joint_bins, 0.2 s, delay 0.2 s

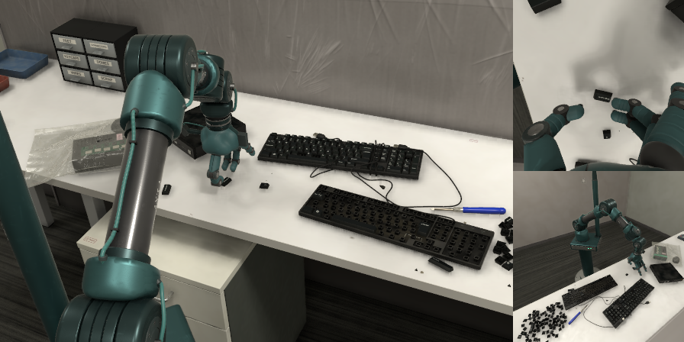R joints -59 53 77 0 51 11, 376 582 31, -1 -2 -100, 67 74 -2, 39, tips 0 -31 129, 35 102 129, 12 26 131, -12 26 131, -35 102 129. Camera 41 -646 942, 26 77 -58, 93 -37 -8

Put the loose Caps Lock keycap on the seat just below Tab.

128 128 128 128 128 128 74 128 128 128 128 128 128 128 128 128 128 128 128 128 128 128
